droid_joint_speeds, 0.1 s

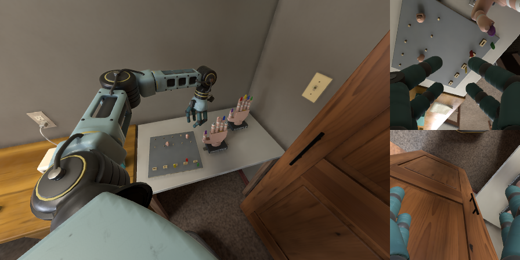R joints 161 26 -126 69 -34 115 126, 398 -189 605, 0 0 -100, 0 100 0, 112, tips 19 -66 131, 19 66 131, -19 66 131, -19 -66 131. L joints 99 54 -104 80 -81 99 -77, 488 356 218, -24 7 -97, -21 -98 -2, 28, tips 18 22 131, 19 -22 131, -19 -22 131, -19 22 131. Torso joints 710. Base. Head 39 46. Camera 117 52 652, 54 44 -72, 63 -78 0

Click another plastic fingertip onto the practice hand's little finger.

[0.00, 0.00, 0.00, -0.01, 0.00, 0.00, 0.00, 0.00, 0.000, 0.000, 0.000, 0.000, 0.000, 0.000, 0.000, 0.000, 0.000, 0.000, 0.000, 0.000, -0.22, 0.60, -0.08, 0.30, -0.11, -0.37, 0.36, 0.74, 0.000, 0.000, 0.000, 0.000, 0.000, 0.000, 0.000, 0.000, 0.000, 0.000, 0.000, 0.000, 0.000, 0.000, 0.000, 0.00, 0.00, 0.00]
